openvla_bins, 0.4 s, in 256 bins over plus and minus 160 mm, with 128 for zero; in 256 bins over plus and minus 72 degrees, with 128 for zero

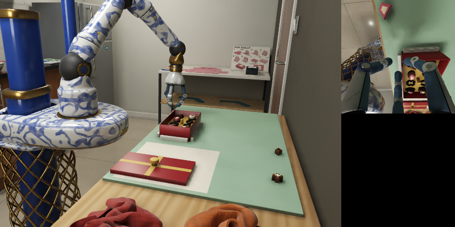R 13 -46 1296, -7 98 19, 64 19 -74, 31, tips 0 -24 147, 21 11 147, -21 12 147. Base. Camera 424, 2 -96 -29

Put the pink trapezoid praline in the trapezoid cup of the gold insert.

131 121 201 132 83 114 56 128 128 128 128 128 128 128 128 128 128 128 128
